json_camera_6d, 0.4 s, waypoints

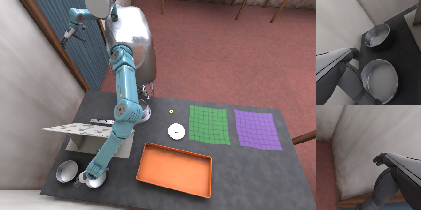R -655 -475 1142, -2 51 86, -84 46 -29, 96, tips 15 -33 110, 21 125 110, 4 127 111. L -350 391 794, 8 48 88, 91 -39 13, 96, tips 15 34 109, 21 -127 109, 4 -127 110. Base. Camera 965, 2 -51 -86
{"right": {"position": [-0.655, -0.475, 1.142], "rotation": [0.546, 0.728, -0.415, -0.838, 0.461, -0.293], "gripper": 0.096, "thumb": [0.015, -0.033, 0.110], "index": [0.021, 0.125, 0.110], "middle": [0.004, 0.127, 0.111]}, "left": {"position": [-0.350, 0.391, 0.794], "rotation": [-0.399, -0.790, 0.466, 0.914, -0.386, 0.128], "gripper": 0.096, "thumb": [0.015, 0.034, 0.109], "index": [0.021, -0.127, 0.109], "middle": [0.004, -0.127, 0.110]}, "base": [0.000, 0.000, 0.000]}

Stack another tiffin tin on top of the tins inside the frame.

{"right": {"position": [-0.655, -0.475, 1.142], "rotation": [0.546, 0.728, -0.416, -0.838, 0.461, -0.293], "gripper": 0.096, "thumb": [0.015, -0.032, 0.110], "index": [0.021, 0.126, 0.110], "middle": [0.004, 0.126, 0.112]}, "left": {"position": [-0.351, 0.398, 0.806], "rotation": [-0.399, -0.789, 0.468, 0.914, -0.386, 0.129], "gripper": 0.096, "thumb": [0.015, 0.034, 0.108], "index": [0.021, -0.127, 0.109], "middle": [0.004, -0.128, 0.110]}, "base": [0.000, 0.000, 0.000]}
